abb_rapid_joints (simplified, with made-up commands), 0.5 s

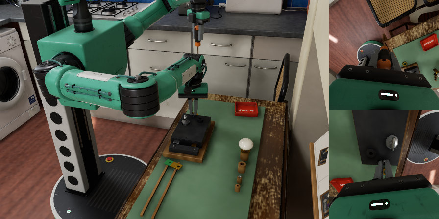R joints 97 19 -98 106 95 -83 -18, 500 2 831, 0 0 -100, -97 -25 0, 7. L joints 129 73 -101 121 113 -106 104, 422 368 1022, 1 -1 -100, 81 -59 1, 31. Torso joints 479. Base. Camera 786 -1013 1469, -32 80 -51, 94 35 -5
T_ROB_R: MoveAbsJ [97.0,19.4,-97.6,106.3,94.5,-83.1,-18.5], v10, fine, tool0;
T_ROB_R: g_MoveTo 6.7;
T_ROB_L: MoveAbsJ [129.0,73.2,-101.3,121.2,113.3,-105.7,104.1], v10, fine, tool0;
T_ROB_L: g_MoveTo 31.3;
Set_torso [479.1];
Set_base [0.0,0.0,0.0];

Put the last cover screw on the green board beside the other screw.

T_ROB_R: MoveAbsJ [99.0,21.0,-97.1,106.0,96.5,-83.9,-20.3], v40, fine, tool0;
T_ROB_R: g_MoveTo 0.0;
T_ROB_L: MoveAbsJ [128.9,73.2,-101.3,121.3,113.2,-105.6,104.2], v10, fine, tool0;
T_ROB_L: g_MoveTo 0.0;
Set_torso [480.4];
